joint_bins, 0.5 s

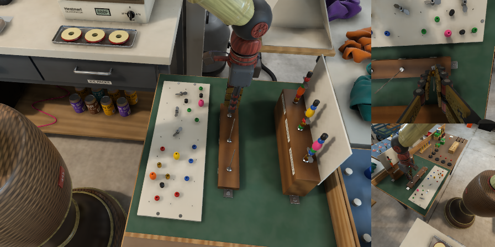R joints -7 38 19 74 0 49 23, 721 91 68, 0 0 -100, 26 96 0, 10. Torso joints 253. Camera 514 -365 665, 9 57 -82, 99 -16 -1

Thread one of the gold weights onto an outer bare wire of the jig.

128 134 131 126 128 121 128 16 128
